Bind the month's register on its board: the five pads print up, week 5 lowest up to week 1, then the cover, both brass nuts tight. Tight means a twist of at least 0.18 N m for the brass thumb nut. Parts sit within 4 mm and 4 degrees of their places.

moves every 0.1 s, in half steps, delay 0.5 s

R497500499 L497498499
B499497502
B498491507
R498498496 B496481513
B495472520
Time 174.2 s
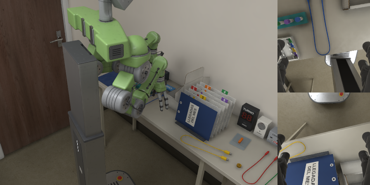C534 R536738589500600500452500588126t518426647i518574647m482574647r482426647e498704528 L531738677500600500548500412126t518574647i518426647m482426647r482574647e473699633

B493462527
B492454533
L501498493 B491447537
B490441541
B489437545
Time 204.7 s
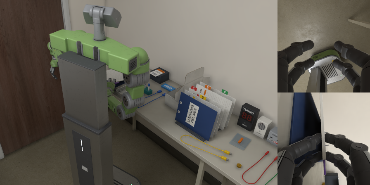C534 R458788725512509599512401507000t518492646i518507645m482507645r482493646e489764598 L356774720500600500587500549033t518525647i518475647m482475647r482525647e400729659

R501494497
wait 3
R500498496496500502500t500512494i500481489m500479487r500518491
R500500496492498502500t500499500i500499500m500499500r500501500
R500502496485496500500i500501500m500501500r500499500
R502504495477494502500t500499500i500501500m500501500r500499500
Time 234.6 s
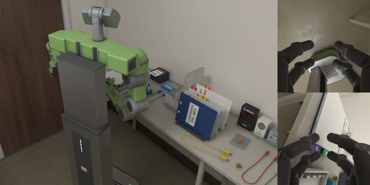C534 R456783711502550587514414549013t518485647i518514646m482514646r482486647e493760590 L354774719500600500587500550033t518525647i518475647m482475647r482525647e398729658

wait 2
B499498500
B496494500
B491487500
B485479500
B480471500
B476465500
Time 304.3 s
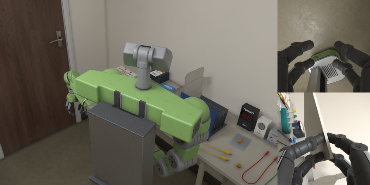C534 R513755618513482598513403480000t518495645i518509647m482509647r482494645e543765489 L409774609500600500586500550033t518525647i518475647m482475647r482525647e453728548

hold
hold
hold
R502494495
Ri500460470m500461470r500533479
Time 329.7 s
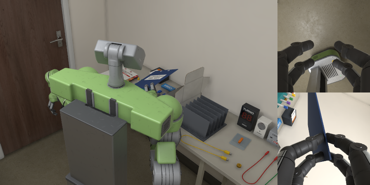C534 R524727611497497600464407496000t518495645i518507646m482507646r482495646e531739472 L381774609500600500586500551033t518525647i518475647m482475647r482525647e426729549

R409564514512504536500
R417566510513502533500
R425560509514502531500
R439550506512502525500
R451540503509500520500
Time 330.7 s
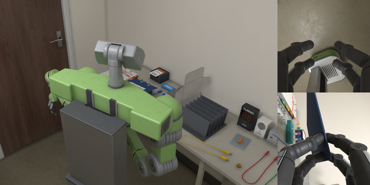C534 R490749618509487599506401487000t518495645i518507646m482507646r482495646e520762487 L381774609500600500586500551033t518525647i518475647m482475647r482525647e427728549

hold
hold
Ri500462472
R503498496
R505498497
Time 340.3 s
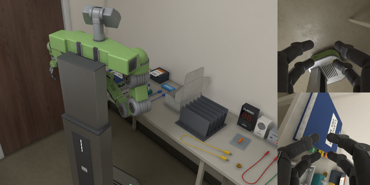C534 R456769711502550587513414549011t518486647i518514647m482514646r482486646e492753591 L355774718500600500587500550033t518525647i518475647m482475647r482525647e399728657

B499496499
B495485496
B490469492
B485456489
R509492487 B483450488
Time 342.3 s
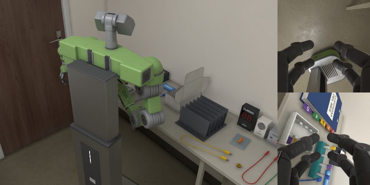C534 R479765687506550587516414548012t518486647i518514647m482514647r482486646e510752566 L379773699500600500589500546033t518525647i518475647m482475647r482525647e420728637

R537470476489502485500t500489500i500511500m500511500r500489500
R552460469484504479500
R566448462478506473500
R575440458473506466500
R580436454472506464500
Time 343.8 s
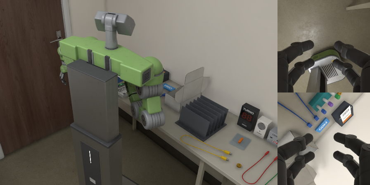C534 R519736666548566557479446581034t518475647i518525647m482525647r482475646e511738570 L378774700500600500589500546033t518525647i518475647m482475647r482525647e420728637

R593508435478504501500
R593512435478502504500
R591512435478502504500
R591512435478502506500
R591512435480504505500
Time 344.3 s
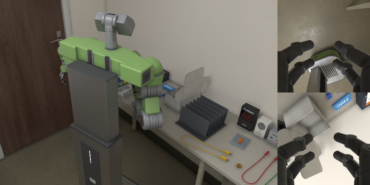C534 R539730653558569543475465590034t518475647i518525647m482525647r482475646e514737570 L378774700500600500589500546033t518525647i518475647m482475647r482525647e420728637

R594512436480504505500
R594514436478502504500
R591512435478502504500
R591514435479502503500
R591512435480502505500
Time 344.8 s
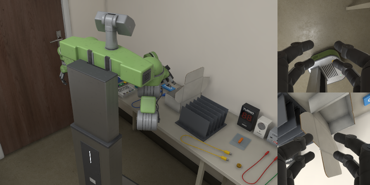C534 R563734637556578528477482596034t518475647i518525647m482525647r482475646e521736563 L378774700500600500589500546033t518525647i518475647m482475647r482525647e420728637

R594512436480502505500
R592512437479502503500
R592514437479502503500
R593514435479502503500
R593514435479502503500
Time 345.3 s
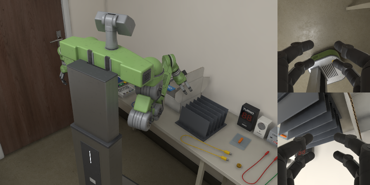C534 R589738619552585510479501598034t518475647i518525647m482525647r482475646e528734561 L378774700500600500589500546033t518525647i518475647m482475647r482525647e420728637

R589514434480502505500
R586516433482502504500
R577522429485498505500
R568530424490494507500
R554538417496492511500
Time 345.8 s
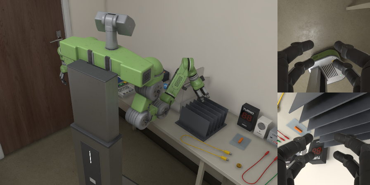C534 R611741605549587496480516597034t518475647i518525647m482525647r482475646e536733563 L378774700500600500589500546033t518525647i518475647m482475647r482525647e420728637

R545546413499490512500
R538552407503488512500
R533554405506486513500
R531554406507486514500
R531554406505486515500
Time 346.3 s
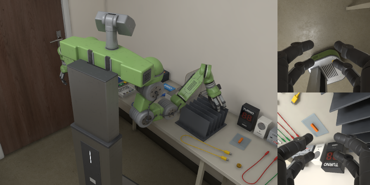C534 R630747587543589485477527593034t518475647i518525647m482525647r482475646e547733564 L379774700500600500589500546033t518525647i518475647m482475647r482525647e420728637

R531554406505486515500
R530554404505486515500
R530554404505486515500
R531554406507486514500
R531554406507486514500
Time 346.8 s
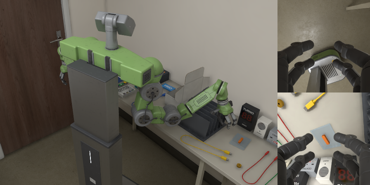C534 R640761563533594493463519591034t518475647i518525647m482525647r482475646e552738554 L379774700500600500589500546033t518525647i518475647m482475647r482525647e420728637

R530552409505486515500
R526544419503488512500
R522536434502492510500
R514524454501494506500
R507514472501496502500
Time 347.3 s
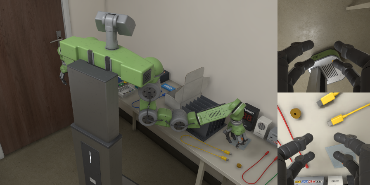C534 R648777537517598503448507585034t518475647i518525647m482525647r482475646e564738542 L379774700500600500589500546033t518525647i518475647m482475647r482525647e420728637

R501506488500498500500
hold
hold
hold
R499498498
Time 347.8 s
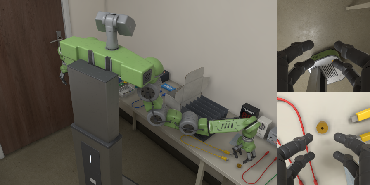C534 R654786523508599506442500581034t518475647i518525647m482525647r482475646e574735535 L379773700500600500589500546033t518525647i518475647m482475647r482525647e420728637

R499502498
R497508499500498500500
R498518501500496500500
R497528504500494500500
R497532504500494500500
R496532502
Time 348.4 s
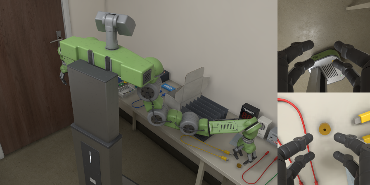C534 R654786522509599506441500581034t518475647i518525647m482525647r482475646e574735535 L379774700500600500589500546033t518525647i518475647m482475647r482525647e420728637

R497526499
R499518498
R499508498
hold
R497500499
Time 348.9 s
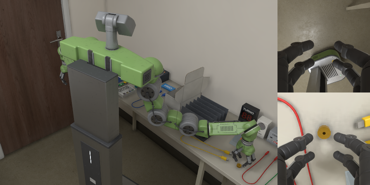C534 R653792523508599506438500579034t518475647i518525647m482525647r482475646e573738535 L379774700500600500589500546033t518525647i518475647m482475647r482525647e420728637

hold
hold
hold
hold
R497500499
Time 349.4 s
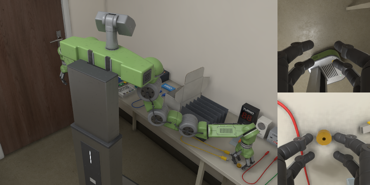C534 R653796523508599506438500579034t518475647i518525647m482525647r482475646e573739535 L379774700500600500589500546033t518525647i518475647m482475647r482525647e420728637

R496500500
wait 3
Rt500506500i500495500m500495500r500505500
hold
R499498498t500506500i500495500m500495500
Rt500504500i500495500m500495500r500505500
Rt500502500i500498500m500499500r500501500
Rt500511496i500485494m500486495r500514495
Rt500518492i500474488m500476489r500524489
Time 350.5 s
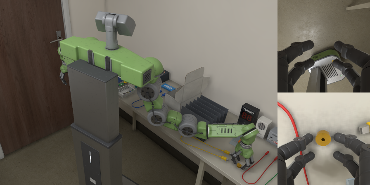C534 R653796523508599506438500579032t518476647i518524647m482524647r482475646e573739535 L379774700500600500589500546033t518525647i518475647m482475647r482525647e420728637

Rt500519491i500473487m500476489r500523489
Rt500515494i500479492m500489496r500511496
Rt500490504i500512506m500511505r500489505
Ri500512506m500511505
Rr500490504
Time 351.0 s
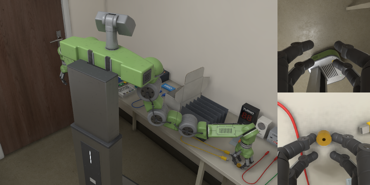C534 R653796523508599506438500579020t518482647i518519646m482513645r482487644e573739535 L379774700500600500589500546033t518525647i518475647m482475647r482525647e420728637

hold
hold
hold
hold
hold
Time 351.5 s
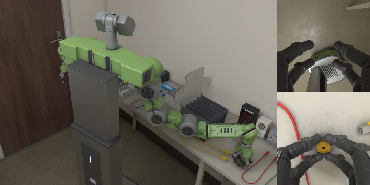C534 R653796523508599506438500579009t518486645i518511645m482512645r482488645e573739535 L379774700500600500589500546033t518525647i518475647m482475647r482525647e420728637

hold
hold
hold
Rt500498500i500502500m500502500r500498500
Rt500493500i500508500m500508500r500493500
Rt500492500i500509500m500509500r500492500
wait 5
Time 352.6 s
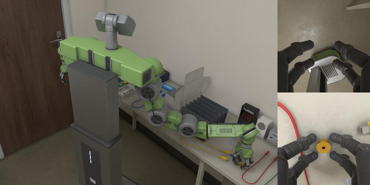C534 R653796523508599506438500579025t518479646i518520646m482520646r482480646e573739535 L379774700500600500589500546033t518525647i518475647m482475647r482525647e420728637

hold
R500498500
R501498502500498500500
R504498505500494500500
R508498507500492500500
R511498510500492500500
R510500511502492499500
R509500509502492499500
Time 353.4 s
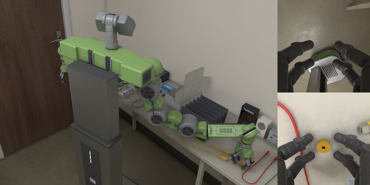C534 R653796523508599506438500578034t518475646i518525646m482525646r482475646e573739535 L379774700500600500589500546033t518525647i518475647m482475647r482525647e420728637

R505498506
R503498501499496498500
R500498500
R497498499500500500500
hold
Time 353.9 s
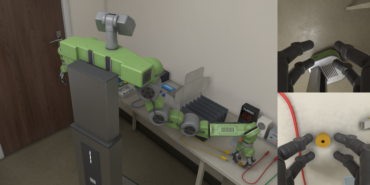C534 R656796525507599507433500574034t518475646i518525646m482525646r482475646e575738536 L379774700500600500589500546033t518525647i518475647m482475647r482525647e420728637

Ri500499500m500499500
Rt500504500i500496500m500496500r500504500
hold
Rt500504500i500496500m500496500r500504500
Rt500504500i500496500m500496500r500504500
Rt500504500i500496500m500496500r500504500
Rt500501500i500498500m500498500r500501500
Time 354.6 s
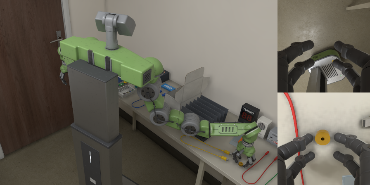C534 R656796526507599507432500573034t518475646i518525646m482525646r482475646e576737536 L379774700500600500589500546033t518525647i518475647m482475647r482525647e420728637

Rt500511496i500483494m500484494r500516494
Rt500521491i500469485m500471486r500529486
Rt500525487i500465480m500468481r500532481
Rt500523489i500468483m500481489r500519489
Rt500495503i500508504m500511506r500489506
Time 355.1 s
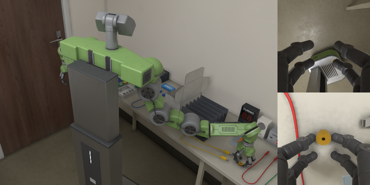C534 R656796526508599507432500573024t518480647i518520647m482519646r482481646e576737536 L379774700500600500589500546033t518525647i518475647m482475647r482525647e420728637

hold
hold
hold
hold
Rm500501500r500499500
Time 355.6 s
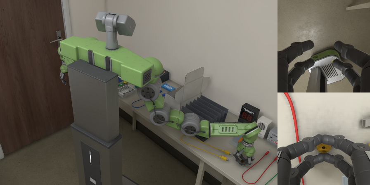C534 R656796526508599507432500573000t518493642i518503639m482505641r482495641e576737536 L379774700500600500589500546033t518525647i518475647m482475647r482525647e420728637

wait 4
R500500500495500504500
R500500500493500508500
R501500502492500511500
R501500502491500509500
R500498500494500505500
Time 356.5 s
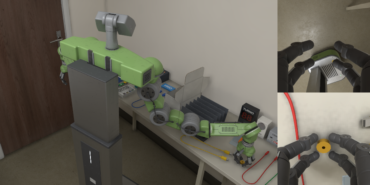C534 R656796526508599507432500573016t518484647i518516646m482516647r482484647e576737536 L379774700500600500589500546033t518525647i518475647m482475647r482525647e420728637

hold
hold
hold
Rt500503500i500498500m500497500r500503500
Rt500505500i500496500m500495500r500505500
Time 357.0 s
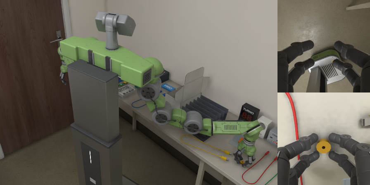C534 R657796526501600502432500573016t518484647i518516646m482516647r482484647e579735537 L379774700500600500589500546033t518525647i518475647m482475647r482525647e420728637

Rm500495500r500505500
Rt500505500i500496500m500495500r500505500
Rt500505500i500496500m500495500r500505500
Rt500505500i500496500m500495500r500505500
Rt500505500i500496500m500495500r500505500
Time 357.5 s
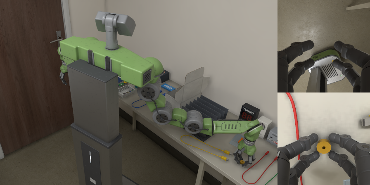C534 R656796526501600500432500573014t518485647i518516646m482515647r482485647e580734537 L379774700500600500589500546033t518525647i518475647m482475647r482525647e420728637

Ri500496500m500495500r500505500
Ri500495500
Rt500505498i500493497m500491496r500508496
Rt500516491i500478488m500476486r500524486
Rt500524485i500468479m500466477r500534477
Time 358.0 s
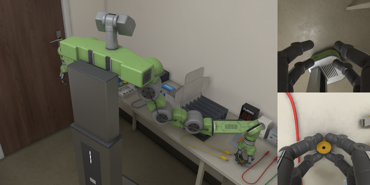C534 R656796526501600500432500573001t518493647i518510646m482508647r482492647e580734537 L379774700500600500589500546033t518525647i518475647m482475647r482525647e420728637

Rt500527483i500464474m500464473r500536473
Rt500525484i500466476
hold
hold
R497494499 L504500500500502500500
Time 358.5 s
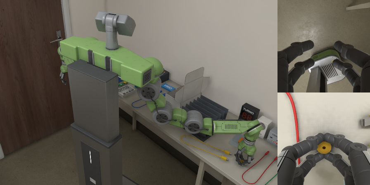C534 R656796526501600500432500573000t519498645i518504645m482503646r482497646e580734537 L379774700500600500589500546033t518525647i518475647m482475647r482525647e420728637

R497486499 L512502501500504500500
R500472500 L525504502500508500500
R499462498 L536504501500512500500
R494456496498496501500 L549506501498518501500
R484460494499490503500i500467476r500535474e498490501 L555508501499520503500e525522488
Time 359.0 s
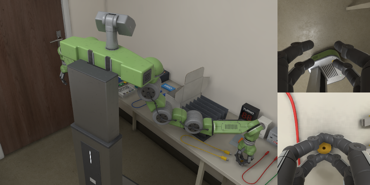C534 R656796526501600500432500573000t519497646i518504645m482503646r482497645e580734537 L379774700500600500589500546033t518525647i518475647m482475647r482525647e420728637

R471464489500480500500i500467477m500465475r500535475 L559510499498520501500e526524486
R455472484500470500500i500467476m500465474 L559510494498518501500e525520484
R442478479500458500500t499525484i500467477m500465475 L557508489497518499500e525514482
R434484476501452502500t499524484i500469478m500466476r500533476 L555512485497518499500e524518480
R428486474501450502500r500534476 L554512484497518499500e523516478
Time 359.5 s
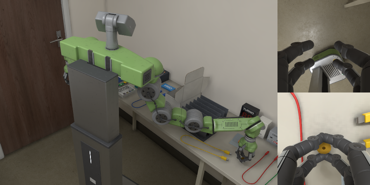C534 R656788526500600500430501572000t519497646i518504645m482503646r482497645e579732537 L388775700499600499593501536033t518525647i518475647m482475647r482525647e425730634

R428486474501450502500i500468478m500465475 L556514483497518499500e521514475
R436488477501454502500t499525483i500467477m500464474r500536474 L560514481499520498500
R446490479501460502500 L560514483501522497500
R460492486501472502500 L563514484500522496500
R473496490499482503500m500464473 L561512485500520496500
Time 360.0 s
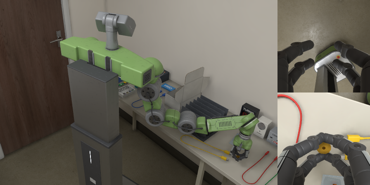C534 R643782521501600500411501546000t519497646i518504645m482503646r482497645e567737536 L403777698497600498598503520033t518525647i518475647m482475647r482525647e432735629

Rr500535474 L555512485503518496500
L545510488503516496500
R499498498500500500500 L529508491501512497500
L515504495499506498500
L505502497
